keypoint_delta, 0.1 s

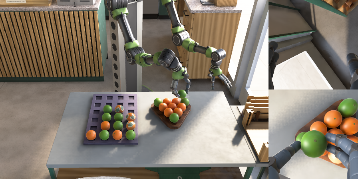R 263 895 1198, 16 94 -30, -88 0 -47, 45, tips 0 -31 145, 12 31 147, -12 31 147. L 600 1077 1506, 35 82 -44, -51 57 65, 126, tips 0 75 145, 12 -74 147, -12 -74 147. Camera 1781, -1 59 81, 100 1 0

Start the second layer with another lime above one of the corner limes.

R500525501488500493514500507t500506498i500494499m500494499 L500500500
